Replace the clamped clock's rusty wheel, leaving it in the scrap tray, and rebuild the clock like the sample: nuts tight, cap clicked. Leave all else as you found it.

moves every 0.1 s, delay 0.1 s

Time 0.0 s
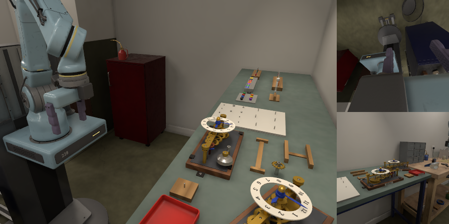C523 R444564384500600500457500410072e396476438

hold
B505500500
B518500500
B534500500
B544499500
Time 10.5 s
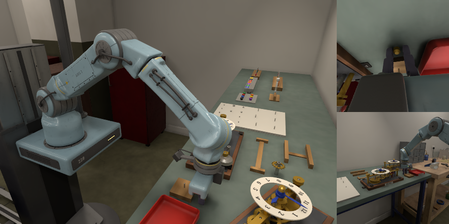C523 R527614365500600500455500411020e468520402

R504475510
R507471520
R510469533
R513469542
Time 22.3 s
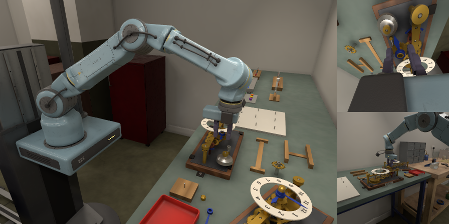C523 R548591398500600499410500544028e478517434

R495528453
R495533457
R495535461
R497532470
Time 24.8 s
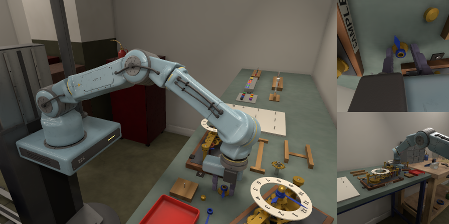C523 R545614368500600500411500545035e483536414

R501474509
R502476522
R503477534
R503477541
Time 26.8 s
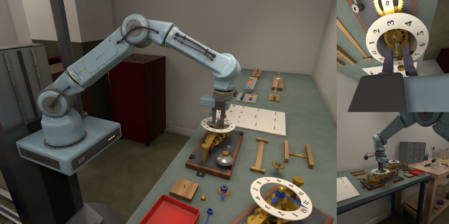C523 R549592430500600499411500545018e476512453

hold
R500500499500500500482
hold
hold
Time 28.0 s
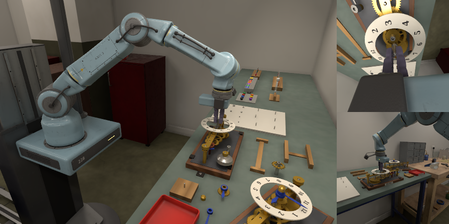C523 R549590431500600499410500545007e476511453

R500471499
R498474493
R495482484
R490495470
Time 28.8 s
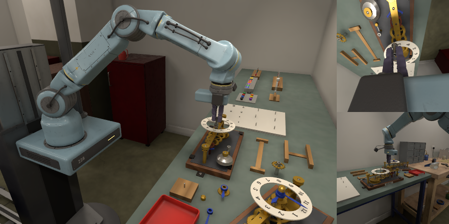C523 R542581410500600499410500544007e471506444

R483513448
R484522453
R486532459
R489541466
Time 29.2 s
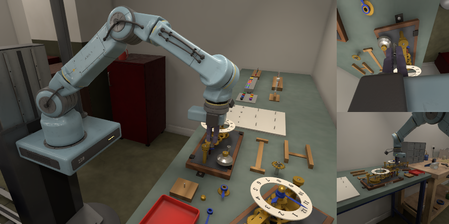C523 R535588389500600499410500544007e471507433

R491544473
R493541481
R496533487
R498521494
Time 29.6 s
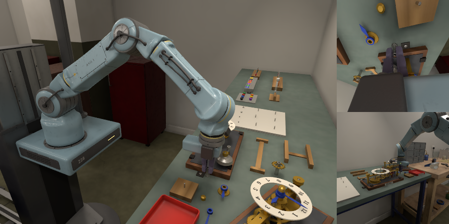C523 R531606378500600499410500545007e475515424

R499511498
R500504500
hold
hold
R500500500500500500510
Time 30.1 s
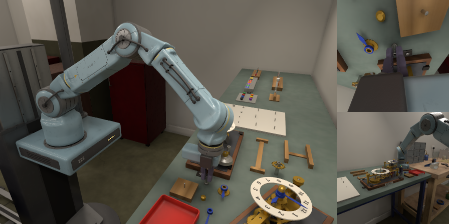C523 R531611377500600499410500545007e476518422

R500500500500500500507
hold
hold
R501497500
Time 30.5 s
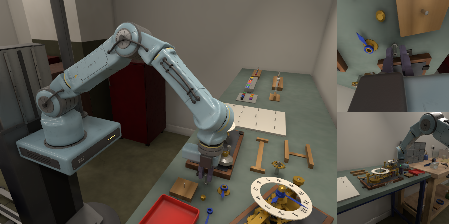C523 R531611377500600499410500545014e476518422

R502492499
R502484499500501500500
R500477501500503500500
R499473504500510500500
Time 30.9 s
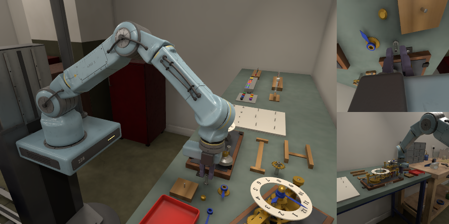C523 R531607377500600499411500545014e475517423

R499472509500520500500
R499473513500531500518
R499473516500539499500
R498478517500543499500
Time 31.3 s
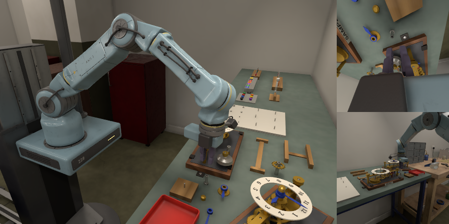C523 R531595381500600499427500568016e473512429

R498487518500544499500
R498496517500543500500e501498521
R498503516501541500500e503501520
R498505513500535499500
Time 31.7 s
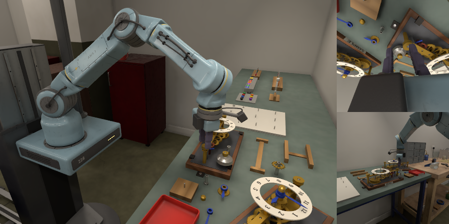C523 R530589388500600499483501598032e473509439

R499505510500524499500
R499503505500514500500
hold
R501500501500501500500
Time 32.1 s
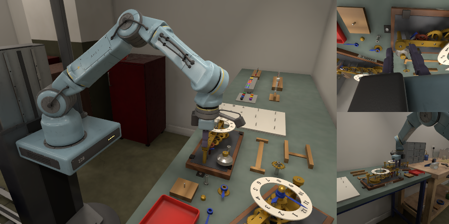C523 R530591392500600500522500598032e475510445

R500500500
hold
hold
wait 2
R501506500
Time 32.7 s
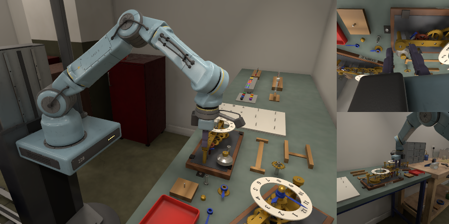C523 R530591393500600500523500597032e475510446

R502512501
R502512502
R501507503
R500503502
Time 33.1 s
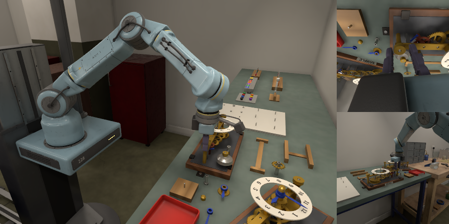C523 R530595393500600500523500597032e476512446

hold
hold
R500500500500500500468
hold
hold
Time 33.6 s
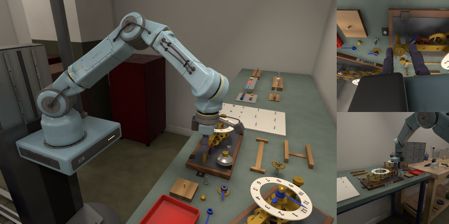C523 R530595393500600500523500597032e476512446

hold
hold
R500500500
hold
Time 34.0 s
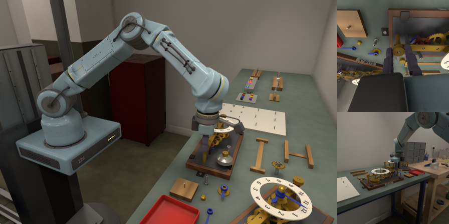C523 R530595393500600499523500597023e476512446

hold
R503500500500476500500
R505500500500452501500
R506500501500442501500
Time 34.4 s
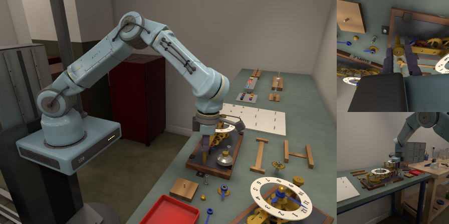C523 R531595393500600500499500600023e476512445

R505500502500442501500
R505500504500442501500
R504501505500441501500
R503501506500442501500
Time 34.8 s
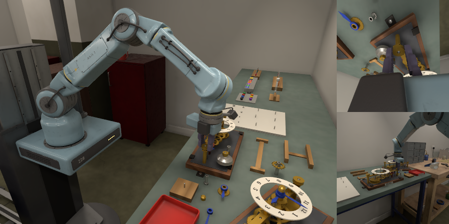C523 R533595394500600499422501563023e473509437

R501501506500443501500
R500501507500443501500
R498501507500443502500
R497501507500442502500
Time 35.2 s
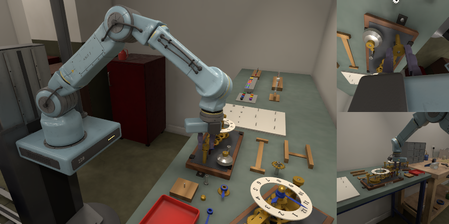C523 R534595397501600499402501482023e469506430

R496501506500443502500
R494501505500441502500
R493501504500442502500
R493501503500443502500
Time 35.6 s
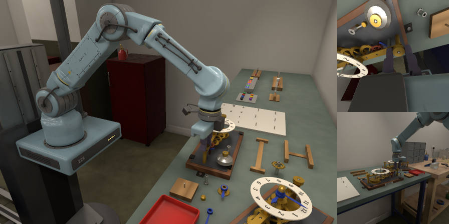C523 R533595399501600500450500413023e465504424

R492501501500442502500
R492501500500442501500
R492501499500442501500
R493502497500443501500
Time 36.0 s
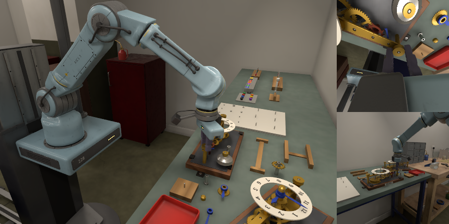C523 R530595399501600500534500406023e461503417

R494502496500444501500
R495502495500445501500
R496502495499446501500
R497502494500447501500
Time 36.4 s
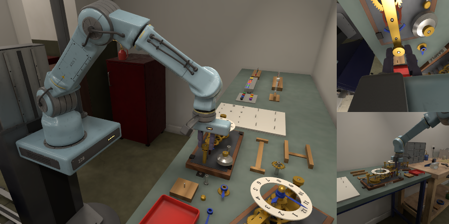C523 R529595398501600500593499463023e458504409

R499502494500448501500
R499502495500461501500
R499502498500483501500
R499502499500496501500
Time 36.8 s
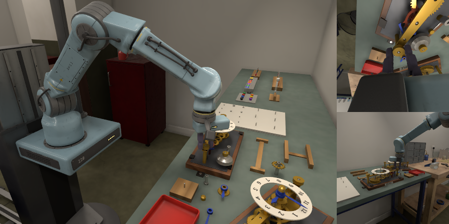C523 R528595396501600500596499526023e456506403

hold
R499502499500500501511
R498502499
R496502499500501501500
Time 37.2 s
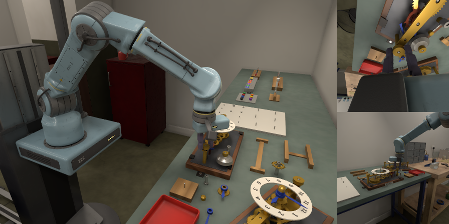C523 R528595396501600500596499528025e456506402

R496501501500515501500
R498500504500535500500
R500500507500549500500
R501499508500555500500
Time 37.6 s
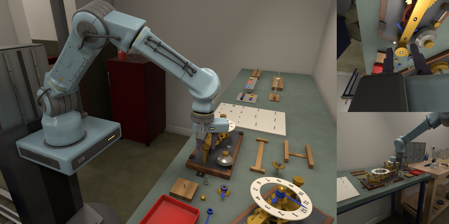C523 R527595397500600500600500494034e456505404

R503500507500555499500
R504500506499555499500
R505500505500555500500
R507499505500557500500
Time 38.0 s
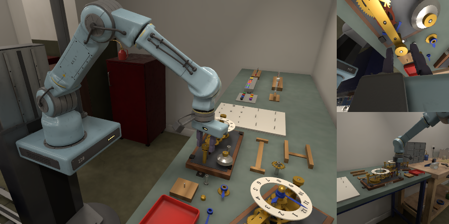C523 R528595399500600500563500422034e459503412

R508500503500557500500
R508500501500558499500
R508500499500558499500
R508499497500558500500
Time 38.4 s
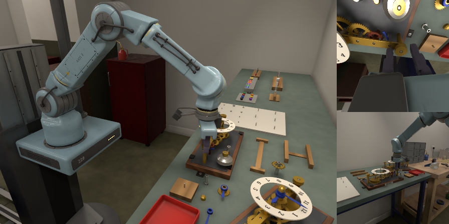C523 R531595400500600500482500402034e463503420

R507500496500558500500
R506500494500559500500
R504500494500557500500
R503500493500557499500
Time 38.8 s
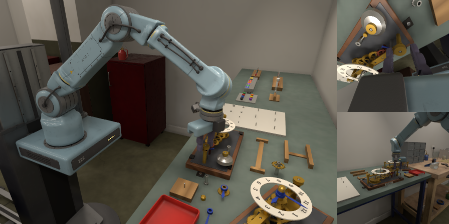C523 R534595398500600500413500450034e468506427

R502500492500558499500
R500500492500558500500
R498500493500557500500
R496500493500558499500
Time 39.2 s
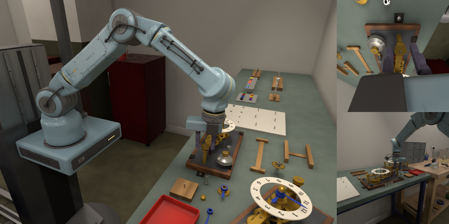C523 R535595395500600500406500534034e472508433

R494500493500558499500
R493500495500557499500
R493500497500558499500
R492500499500558500500e504504515
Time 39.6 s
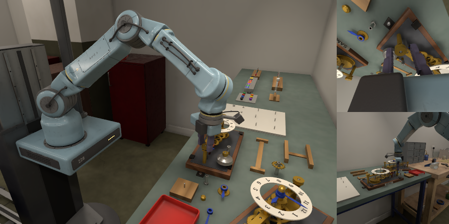C523 R532595393500600500465500594034e474510439

R493500500500551500500e504504514
R496500502500529499500e503503511
R499500504500509500466e501501506
hold
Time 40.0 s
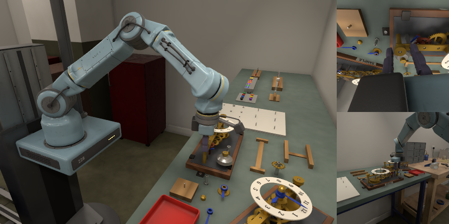C523 R530595393500600500523500597034e476512445

hold
hold
hold
hold
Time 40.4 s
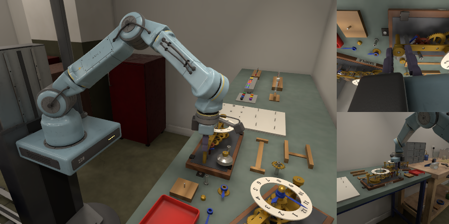C523 R530595394500600500523500597023e476512446

R501500500500493500500
R503500500500471500500
R505500500500451500500
R506500501500443501500
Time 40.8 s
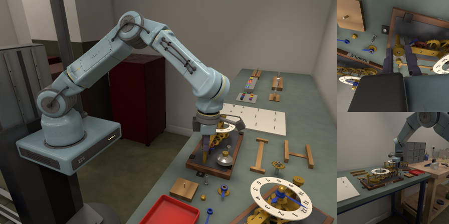C523 R531595393500600500494500600023e475511444

R505500503500443501500
R505500504500442501500
R504500505500441500500
R503500506500442501500
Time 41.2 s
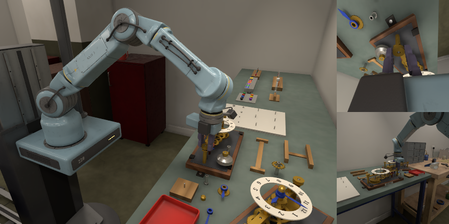C523 R533595394500600500420500561023e472509436

R501501507500442501500
R500501507500443501500
R498501507501442501500
R497501507501442501500
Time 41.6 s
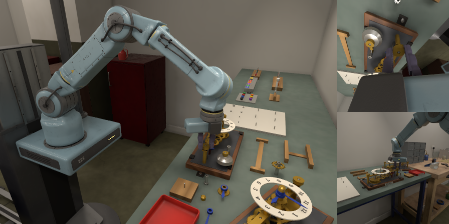C523 R534595397500600499402500478023e469506430

R495501506500442501500
R494501505500442502500
R493501504500442502500
R492501503500443501500
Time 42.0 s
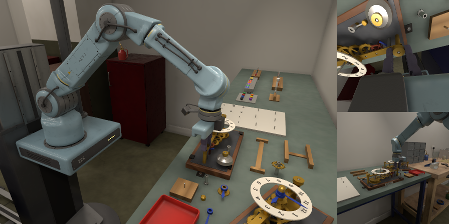C523 R533595399501600500454500411023e465504423

R492501501500442501500
R492501500499442501500
R492501498499442501500
R493501497500445502500
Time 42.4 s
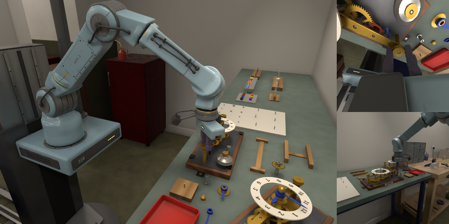C523 R530595399501600500539500408023e461503416

R494501496500446502500
R495502495500445501500
R496502494500446501500
R498502494500446501500
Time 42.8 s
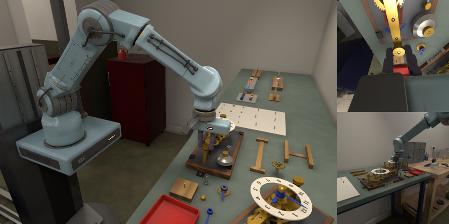C523 R529595398500600500594500466023e458504409

R499502494500448501500
R499502496500465501500
R499502498500486501500
hold
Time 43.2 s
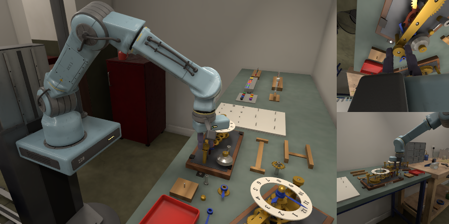C523 R528595396501600500596499527023e456506403

hold
R497502499500501501511
R496502499500504501500
R496501502500522500500
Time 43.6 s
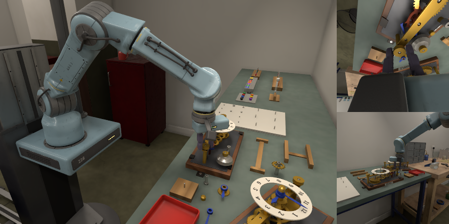C523 R528595396500600500596500527031e455506402

R498500506500542500500
R500499507500552500500
R502500507500555500500
R504500507500556499500
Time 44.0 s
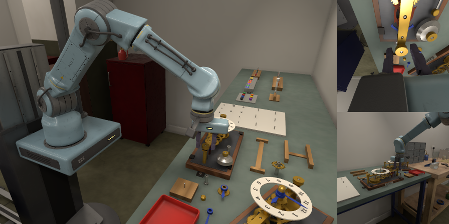C523 R527595398500600500594500467034e456504407

R505500506500556499500
R506500505500555500500
R507500503500556500500
R508500502500558500500
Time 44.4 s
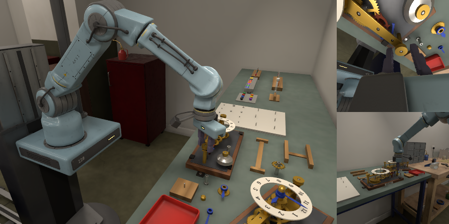C523 R529595400500600500538500407034e460503415

R508500500500558499500
R508500499500558499500
R508499497500559500500
R507500496500558500500
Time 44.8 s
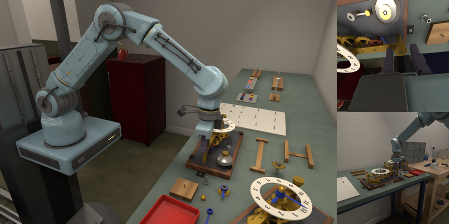C523 R533595400500600500454500411034e464504422

R506500494500558500500
R503500493500557500500
R502500492500558499500
R501500492500558499500
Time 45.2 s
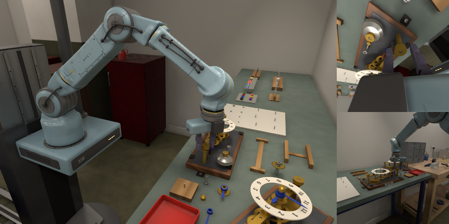C523 R535595397500600500402500479034e469507429

R499500492500558500500
R497500492500558500500
R495499493500558499500
R494500495500557499500
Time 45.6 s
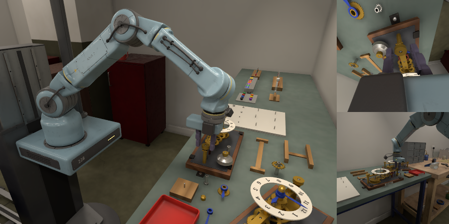C523 R534595394500600500421500561034e473509435

R493500496500557499500
R493500497500558499500
R492500499500558500500e505505516
R494500501500543500500
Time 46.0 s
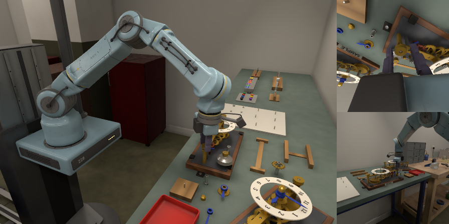C523 R531595392500600500495500600034e475511442

R498500503500520500466
R500500503
hold
hold
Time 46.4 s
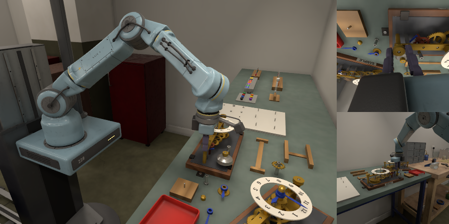C523 R530595393500600500524500597024e476512445

R500500500
hold
hold
R501500500500485500500
